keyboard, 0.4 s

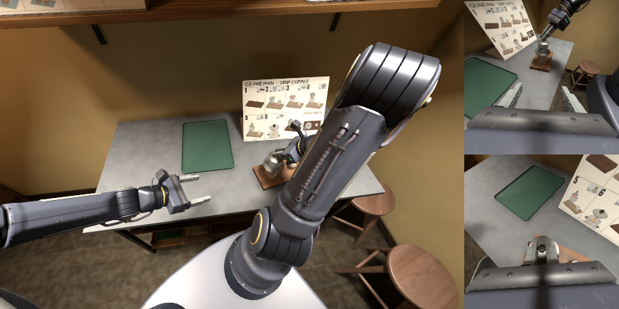R 175 594 460, -51 75 41, 63 0 78, 14. L -104 574 297, 77 47 44, 50 0 -87, 79. Base. Camera 765, 0 80 61, 100 0 0

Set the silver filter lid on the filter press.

R> a1 z15
